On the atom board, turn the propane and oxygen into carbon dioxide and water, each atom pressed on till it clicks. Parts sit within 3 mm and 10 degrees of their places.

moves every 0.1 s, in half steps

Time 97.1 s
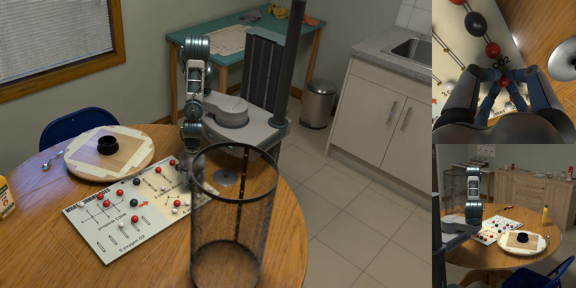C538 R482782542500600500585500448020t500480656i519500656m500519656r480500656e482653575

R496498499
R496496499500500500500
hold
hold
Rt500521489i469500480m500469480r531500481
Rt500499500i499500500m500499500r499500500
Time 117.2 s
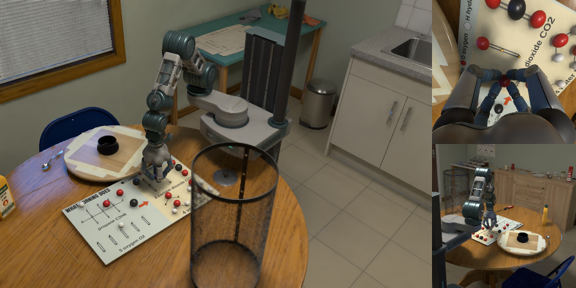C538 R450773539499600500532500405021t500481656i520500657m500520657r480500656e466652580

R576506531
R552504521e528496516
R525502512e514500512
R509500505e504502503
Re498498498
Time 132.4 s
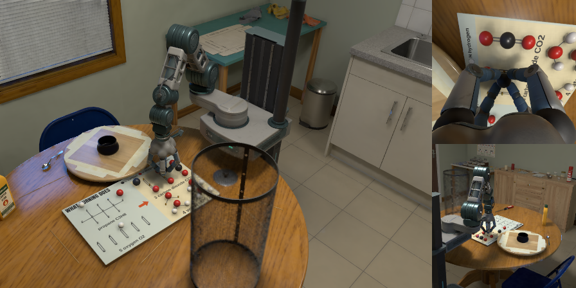C538 R452774550500600500506500400024t500478656i521500657m500521657r479500657e469649587

R500528498t500532479i452500459m500453460r547500459
R500530498t500535474i449500451m500449452r551500451
R500524500t500535474i448500450m500449451r551500451
R502520502
R500522500t500534476
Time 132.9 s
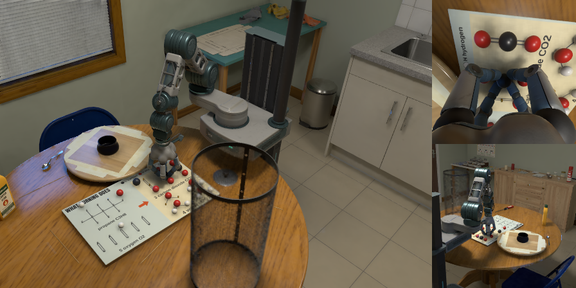C538 R452781550500600500506500400023t500480655i521500657m500521657r479500656e467653583

R500522498
R500526500e497518492
R500528500t500535474
R500524500
R498514498
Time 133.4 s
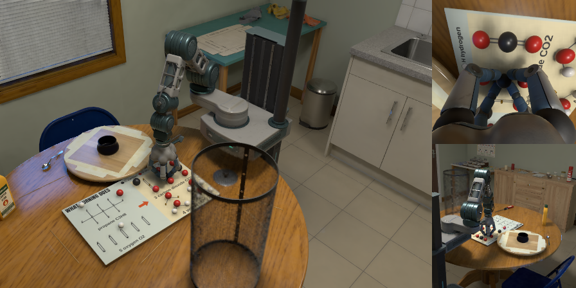C538 R453782550500600499506499400023t500479655i521500657m500521656r480500656e467654583

R498502498
R500500498
R500498498
R500496498
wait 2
Rt500519489i469500480m500469480r531500480
Rt500501500i501500500m500501500r501500500
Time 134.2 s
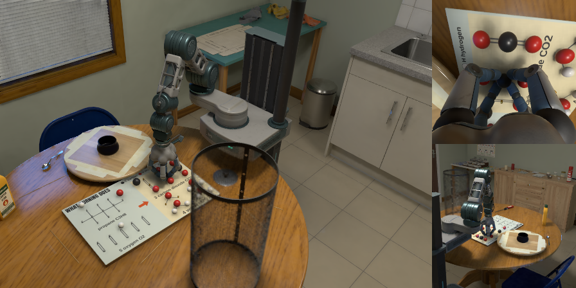C538 R452781550500600500506500400024t500479655i521500657m500521656r479500656e467654583

Rt500498500i502500500m500502500r498500500
Rt500497500i503500500m500503500r497500500
hold
hold
R500494500
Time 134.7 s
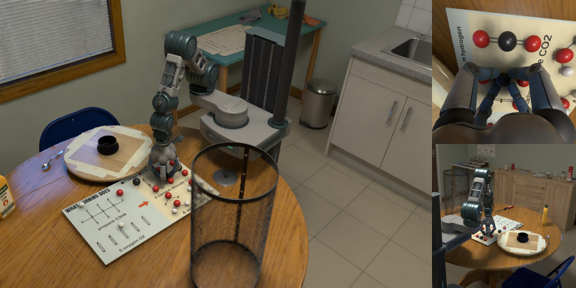C538 R453781550500600500506500400031t500475656i525500657m500524657r476500657e468654583

R500484502
R496472499t500501499
R490464497t500501500i502500500m500502500r498500500
R479468491500502500500t500497501i504500500m500504500r496500500
R464478485500504500500t500496502i504500500m500505501r495500501
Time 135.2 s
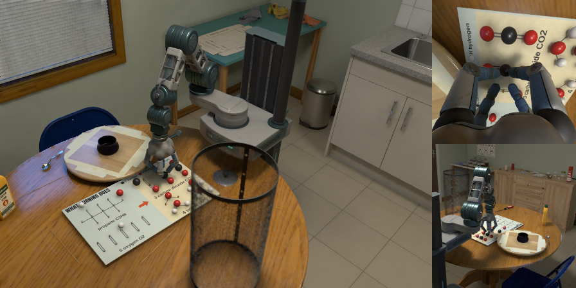C538 R449773549500600500505500400033t500474656i527500657m500527657r474500656e468650587

R447488476500506500500t500496502
R433494470500506500500i502500501
R426500465500506500500t500498500
R424506467500508500500t500499500
R433508470r499500500e464530481
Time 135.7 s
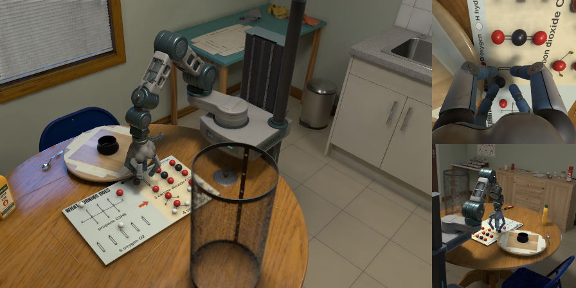C538 R431773541501600500499500400040t500471657i530500658m500529657r471500657e459654582

R451508477500504502500
R469506488
R487504494
hold
hold
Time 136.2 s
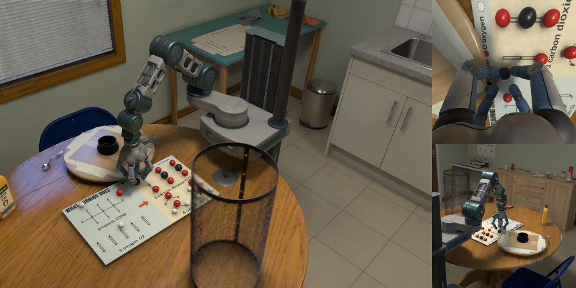C538 R425774538500600500498500400040t500470657i530500658m500529657r470500657e455658580

hold
hold
R500514500
R500528498
R500532498
R500528500t500505500i494500499m500495500r506500500
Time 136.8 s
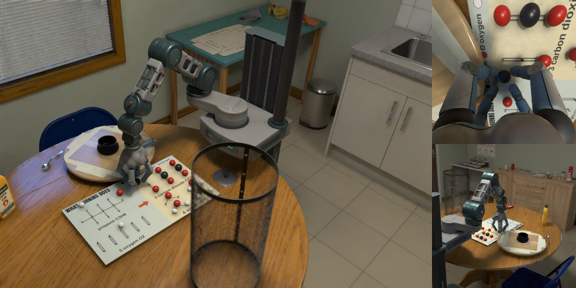C538 R425779538500600500498500400040t500470657i530500658m500529657r470500657e454660578

R500520500t500510500r510500500
R500510500t500504500i494500500m500495500r505500500
Rt500505500i495500500m500495500r505500500
Rt500501500i499500500m500498500r501500500
Rt500508497i489500495m500488495r513500495
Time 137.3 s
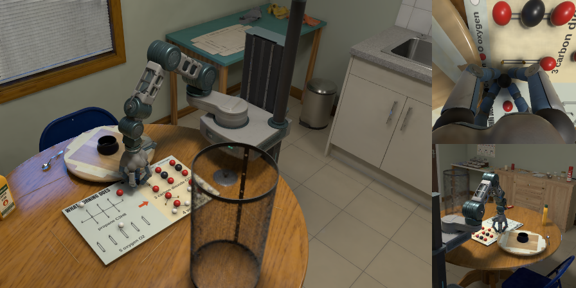C538 R425781538500600500498500400028t500477658i524500658m500525658r477500658e453662577

R500500500t500515493i478500488m500477488r523500488
R500488500t500519489i471500483m500470482r530500482
R500474500t500518490
R506464499i473500484r528500483
R516464498m500472484
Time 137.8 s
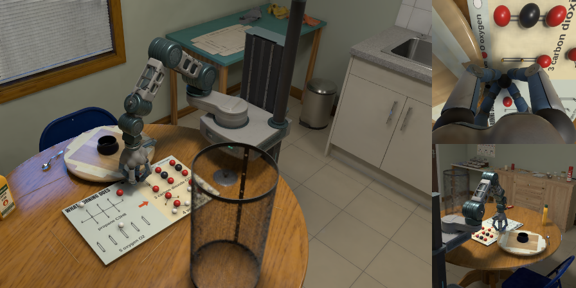C538 R426777538500600500498500400024t500479656i522500657m500523657r479500657e454659579

R537474497
R553488497
R555500498
R545504498
R527504498
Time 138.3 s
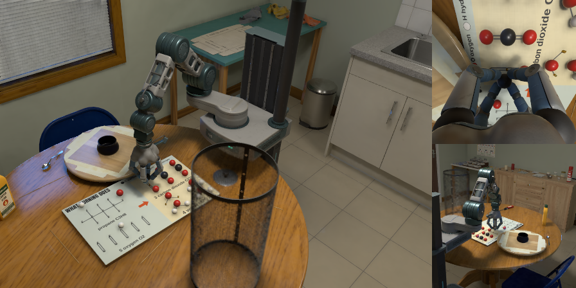C538 R437774538499600500498500400024t500479656i522500656m500523657r479500657e461655579

hold
hold
hold
R500516500t500527483i460500471m500459470r541500469
R500532502t500535474i450500455m500449453r551500453
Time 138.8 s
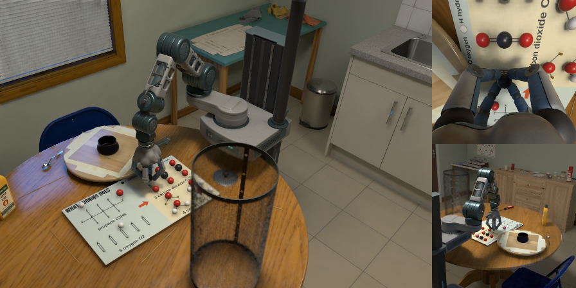C538 R439775537500600500498500400024t500480656i522500656m500523657r479500657e461655579

R500532502t500536473i449500453m500448451r551500451
R500524500
R500520500
R500522500
R500522500
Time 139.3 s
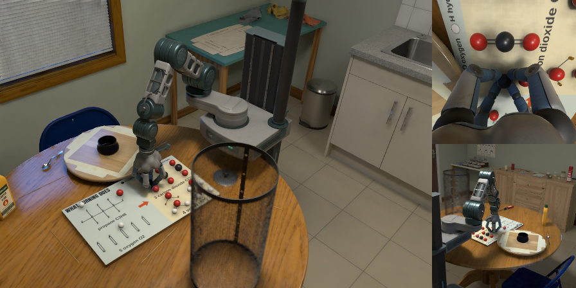C538 R439781538500600500498500400023t500480656i522500656m500522656r480500656e459658575

R500528500
R500528500
hold
R498502498500500500500
hold
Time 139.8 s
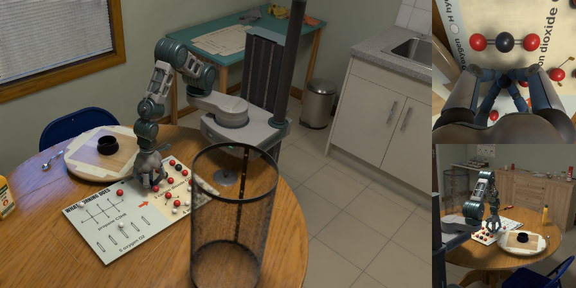C538 R439782538499600499498499400023t500480655i522500656m500522656r480500656e459658576

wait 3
R498502498
R498500500
hold
R500496500
R500494500
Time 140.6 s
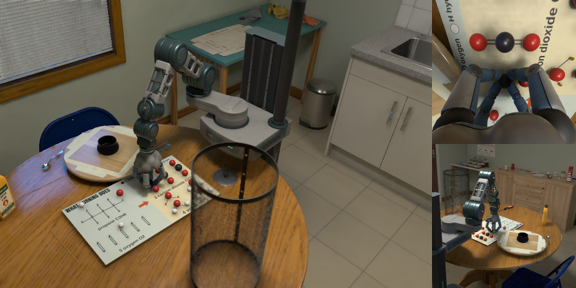C538 R439782538499600499498499400023t500480655i522500656m500522656r480500656e460658576

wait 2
Rt500520489i470500481m500469481r531500480
Rt500499500i499500500m500499500r499500500
Rt500498500i502500500m500502500r498500500
Rt500497500i503500500m500503500r497500500
Rm500502499
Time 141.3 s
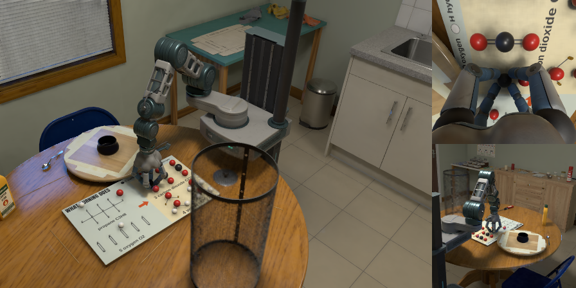C538 R439781538499600499498499400030t500477656i525500657m500525657r476500657e460658576

hold
hold
hold
R500494500
R500482500
R496470497
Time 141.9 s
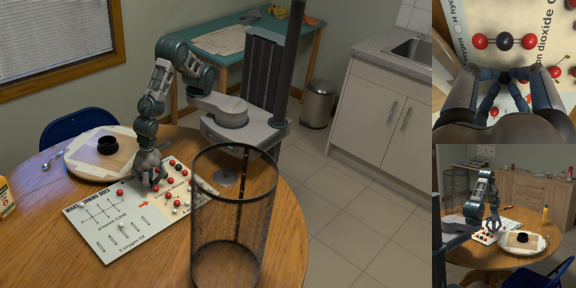C538 R439778538499600499498499400031t500476656i525500656m500526656r476500657e460657577

R491464495t500498500i501500500m500501500r497500500
R479466489t500497501i501500501m500501501
R465478479i502500501r497500501
R448488468502500498500t500498501m500501501
R435494461
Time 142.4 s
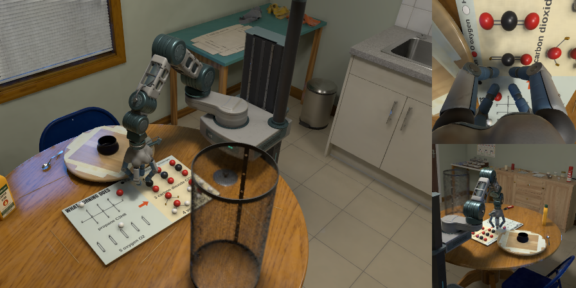C538 R429772532500600500498500400035t500473657i527500657m500527657r473500657e458655577

R428500455
R426506455
R433510460e464540471
R450510471
R470506484
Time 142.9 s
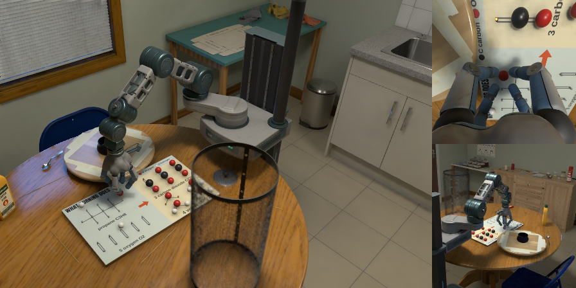C538 R413774523501600500498500400035t500473657i527500657m500527657r472500658e448664569

R487502492
Rt500499501
hold
hold
hold
R500516500
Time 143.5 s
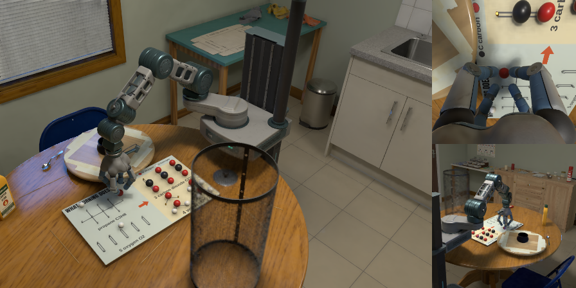C538 R412774522500600500498500400037t500472658i527500657m500527657r472500658e447665568

R500530500
R500534500
R500528500t500506500i495500500m500495500r505500500
R500518500500500500500
R500510500t500506500m500495500r505500500
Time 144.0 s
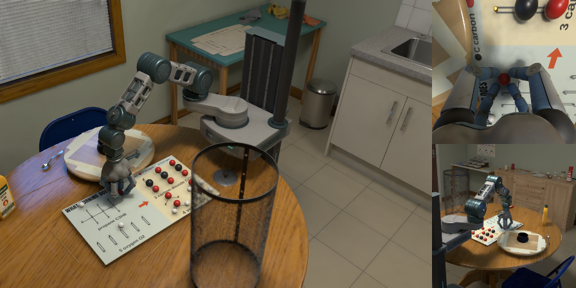C538 R412781522500600500498500400030t500476658i524500657m500524657r475500658e445669566

Rt500506500i495500500m500495500r505500500
Ri495500500m500495500r505500500
R500500500t500504498i495500498m500495498r505500498
R502498500t500511494i485500492m500484492r516500492
R500486500t500517490i475500485m500474485r525500485
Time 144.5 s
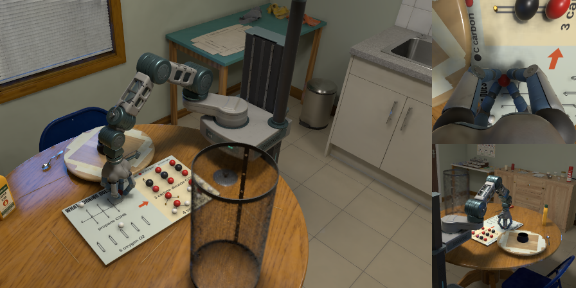C538 R412781522500600500498500400022t500480658i521500657m500521658r479500658e445669566

R500472500t500518490i474500484m500472483r527500484
R505464507t500518490i473500484m500472483r527500484
R510464512t500518490
R521472525m500472483
R531482539r527500483
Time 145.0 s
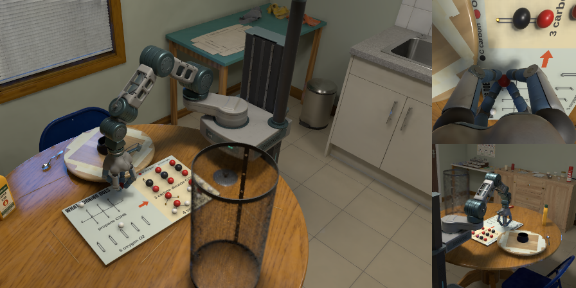C538 R414773525500600500498500400020t500481657i520500657m500520657r480500657e448663570

R543490553
R552494560e533472549
R554500564
R552506564
R541510550
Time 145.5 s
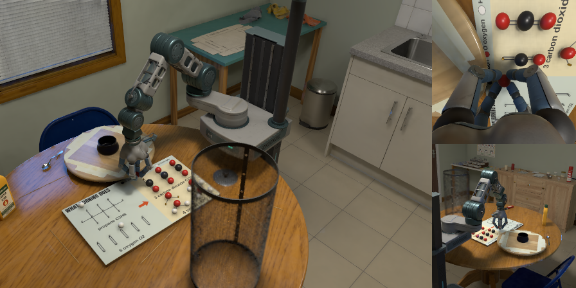C538 R427772540500600500497500400020t500481657i520500657m500520657r480500657e456655581

R529510534
R516504518
R505502507
hold
R500500500
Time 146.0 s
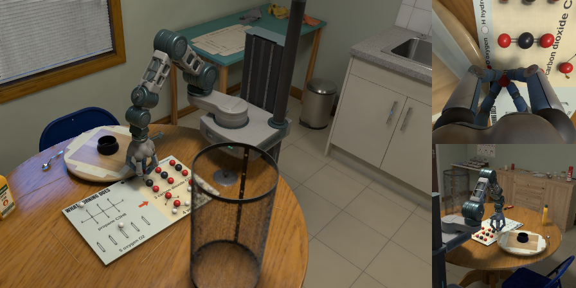C538 R431774545500600500498500400020t500481657i520500657m500520657r480500657e458654584

hold
hold
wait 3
R502516500t500526483i462501471m500460469r538501471
R502532500t500532477i454501461m500453459r546501461
R500532500t500533476i453501459m500452457r547501459
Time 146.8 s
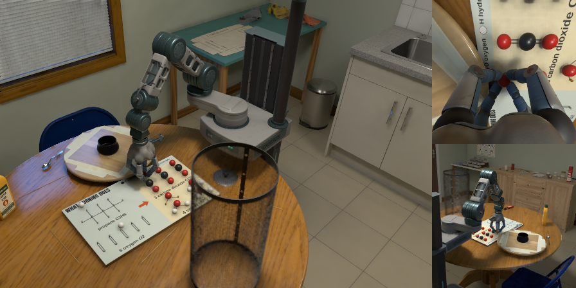C538 R432778545500600500498500400019t500482656i519500656m500520657r481500656e457656582

R500522500t500535474i451501455m500450453r549501455
R500520500t500536473i450501452m500449450r550501452
R500522500
R500524500m500449449
R500524500
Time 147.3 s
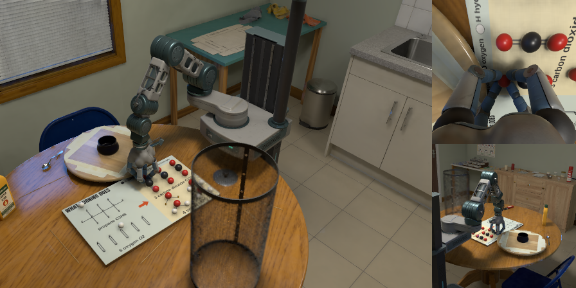C538 R432782545500600500497500400019t500482656i519500656m500520656r481500656e455658580

Rt500536471m500449451r550500451
hold
R500510500
R500500500
R500496500
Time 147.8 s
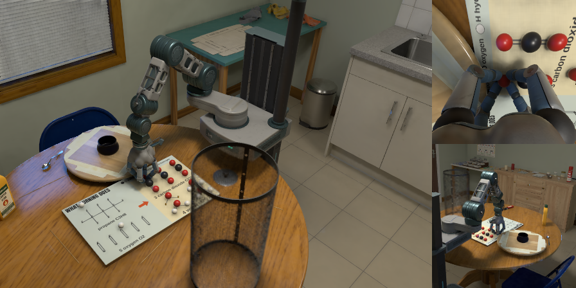C538 R432782545500600500498500400019t500482656i519500656m500520656r481500656e456658580

R500494500
R500492500
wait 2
Rt500520488i470500480m500469480r531500480
Rt500501500i499500500m500500499r500500499
Rt500498500i502500500m500502500r498500500
Rt500497500i503500500m500503500r497500500
Ri502500499
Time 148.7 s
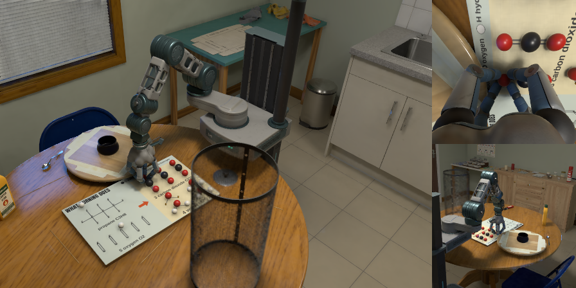C538 R431781545500600500498500400025t500479656i522500657m500523657r478500657e456657580

hold
hold
Rt500498500i502500500m500502500r498500500
R502494500t500497501i502500501r497500501
R500480500t500497501i503500501m500502501
R498470498t500498501m500502501r498500501
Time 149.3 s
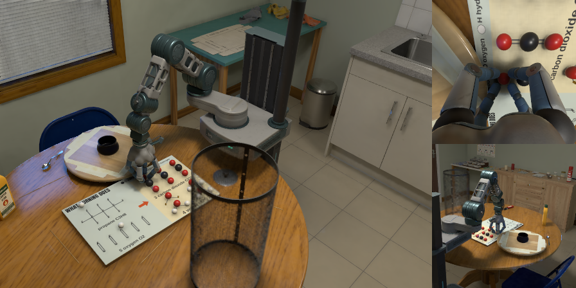C538 R432780545500600500498500400030t500476657i524500656m500525657r476500657e456656581

R493464495t500498501
R480468483500498500500t500502500i497500500m500497499r504500499
R464480471500494500500t500508497i488500496m500488495r513500495e487510492
R447492458500492500500t500504499i495500499m500494498r506500498e473524476
R433494446500490500500t500498501i502500501m500502501r497500501e464532467
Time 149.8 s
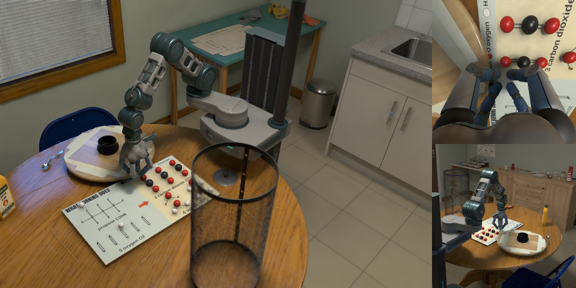C538 R424772539500600500501500400020t500480656i519500655m500519655r483500655e454656581

R426494439500488500500
R424496439500488500500
R424500439500490500500t500499500
R424502439500490502500
R424502439500488502500
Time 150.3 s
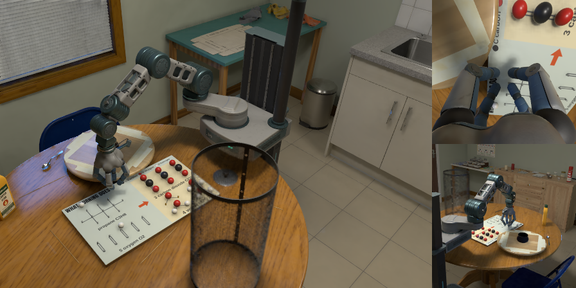C538 R404772523501600501511500401030t500475657i524500657m500524657r476500657e443667568

R424504439500488502500
R422506436500490502500
R422508436498490502500
R433508444498490502500
R449506459500492502500
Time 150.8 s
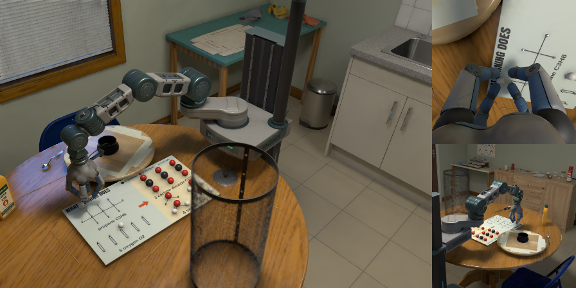C538 R384773507501600500522500402030t500475657i524500657m500524657r476500657e432683554

R469504475
R485502490
hold
hold
hold
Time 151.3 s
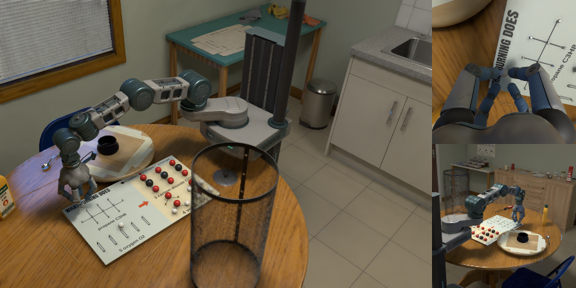C538 R379774504500600501523500403030t500475657i524500657m500524657r476500657e431688550

R500516498e500516502
R500534500
R500538500
R500530500t500505500i495500500m500495500r505500500
R500518500
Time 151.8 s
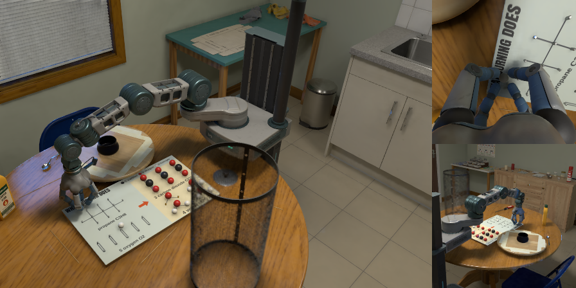C538 R380781504500600501523501403029t500476657i524500657m500524657r476500657e430693549

R500510500i495500500r505500500
Rt500505500i495500500m500495500r505500500
Rt500505500i495500500m500495500r505500500
Rt500502499i496500498m500496498r505500498
R502500500t500506496i490500494m500490494r511500494
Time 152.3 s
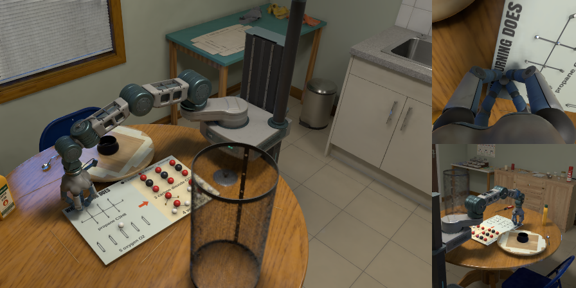C538 R379782504500600500523500403018t500482658i518500658m500519658r481500658e430693549

R502486500t500510494i483500490m500483490r517500490
R500468500
R506460503500498500500
R516462502500496500500t500509495
R536474503500494500500
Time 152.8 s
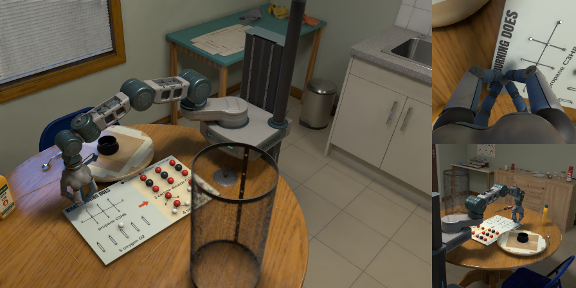C538 R381774504500600500525500403016t500483656i517500657m500517656r483500657e432687551

R558486506500492500500
R579492509500488498500
R594492509500484498500
R602494508500484498500e549456527
R602496510500484500500
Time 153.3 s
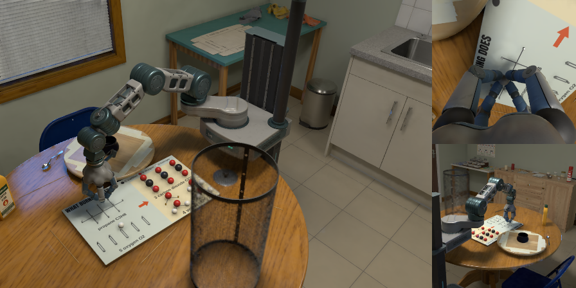C538 R402772506500600500536500407016t500483656i517500657m500517656r483500657e442674557

R599496512500484500500
R600498510500484498500
R602500508500484498500
R602502508500484498500
R600502510500484498500
